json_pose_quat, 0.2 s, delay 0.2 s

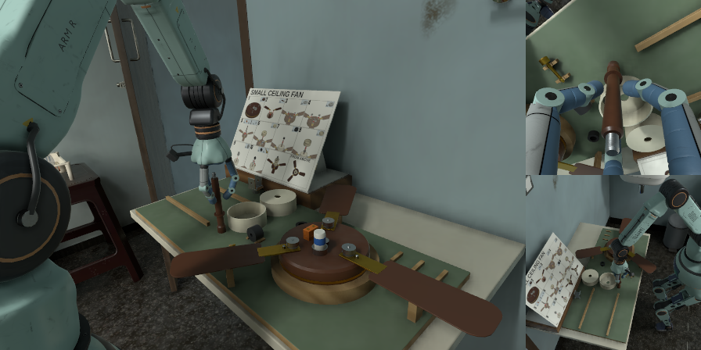R 420 175 878, -1 0 -100, 95 31 -1, 26, tips 0 -21 146, 18 10 147, -18 11 147. Base. Camera -77 -395 1198, 72 60 -35, 62 -78 -8
{"arm": {"position": [0.420, 0.175, 0.878], "rotation": [0.001, -0.588, -0.809, 0.003], "gripper": 0.026, "thumb": [0.000, -0.021, 0.146], "index": [0.018, 0.010, 0.147], "middle": [-0.018, 0.011, 0.147]}, "base": [0.000, 0.000, 0.000]}

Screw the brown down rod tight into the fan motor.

{"arm": {"gripper": 0.013, "thumb": [0.000, -0.016, 0.146], "index": [0.012, 0.007, 0.147], "middle": [-0.013, 0.007, 0.147]}}
